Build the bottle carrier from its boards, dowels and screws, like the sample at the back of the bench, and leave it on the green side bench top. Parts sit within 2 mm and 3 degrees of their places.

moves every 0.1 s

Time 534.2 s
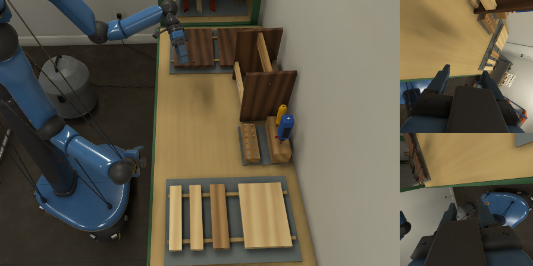C553 R445799443514566574502574433051e370753444 L486766540526571434520430432075e394745564

R526483547531493502500 L492503555479486486500
R525481546531492502500 L494505557481483485500
R524479543530492503500 L495508558484479485500
R521480538527493504500 L494511559487476487500
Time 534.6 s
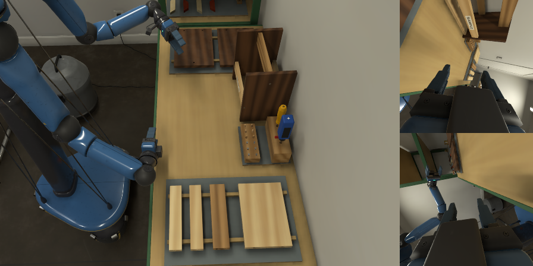C553 R457790465501522598503597478051e386749438 L483769568562538431515408464075e379750569

R517483531522495504500 L494514559489474489500
R512487522516497502500 L492519558491472492500
R507491513510499501500 L488523557492472494500
R503496506505499501500 L484526555494472497500
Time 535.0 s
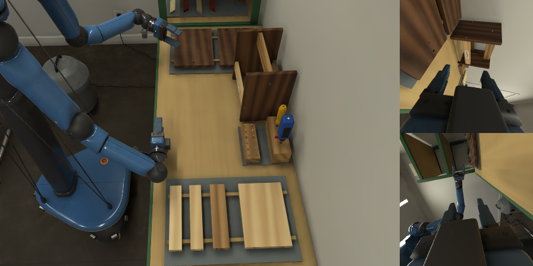C553 R462786474496501600500600499051e398744437 L478778594588521458515403483075e368752567

L481529552495472499500
L478533547495473501500
L478534540496475502500
L481531530497481503500
